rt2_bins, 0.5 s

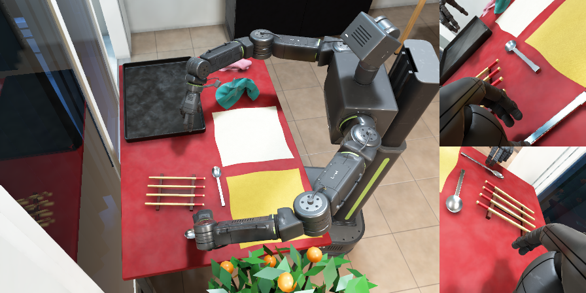R 621 17 117, 0 0 -100, 29 96 0, 81, tips 13 -11 103, 20 89 104, 5 90 105, -8 34 55, -18 33 50. L 533 416 41, 0 -1 -100, -21 98 0, 25, tips 12 -21 105, 20 -58 105, 5 -58 105, -9 -34 55, -18 -33 50. Base. Camera 472 901 1161, 3 -59 -81, -100 -6 1

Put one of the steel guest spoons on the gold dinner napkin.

0 128 128 128 128 128 128 0 128 128 128 128 128 128 128 128 128 128 128 128 128 128 128 129 128 122 128 128 128 178 128 128 128 128 128 128 128 128 128 128 128 128 128 128 128 128 128 128
